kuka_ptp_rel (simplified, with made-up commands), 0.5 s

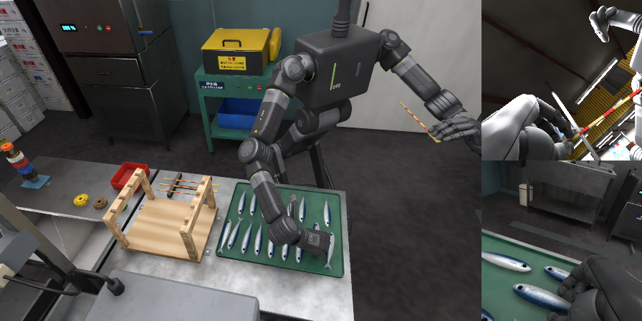R joints 36 44 -23 56 92 -87 -55, 454 -363 19, -33 27 -91, 62 78 0, 15, tips 16 25 124, 15 68 126, 6 43 75, -10 40 66, -21 39 59. L joints 56 19 -47 59 -16 90 89, 450 21 329, -39 -90 -17, 19 11 -98, 0, tips 17 -39 125, 26 -52 125, 4 -53 125, -13 -51 122, -27 -51 110. Torso joints 379. Base. Camera 834 -751 876, -69 26 -68, 41 91 -7

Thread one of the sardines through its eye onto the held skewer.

R: PTP_REL {A1 0.11, A2 -0.06, A3 -0.03, A4 -0.21, A5 -0.03, A6 -0.04, A7 -0.10}
R: GRIP(0.0)
R: SET_thumb({thumb_x 1.2, thumb_y 7.4, thumb_z -1.6})
R: SET_index({index_x 2.2, index_y -8.9, index_z -2.4})
R: SET_middle({middle_x 0.0, middle_y 0.0, middle_z -2.1})
R: SET_little({little_x 0.6, little_y 0.0, little_z -1.0})
L: PTP_REL {A1 0.06, A2 -0.09, A3 -0.02, A4 -0.17, A5 -0.02, A6 0.05, A7 -0.01}
L: SET_index({index_x -0.6, index_y 1.9, index_z -1.3})
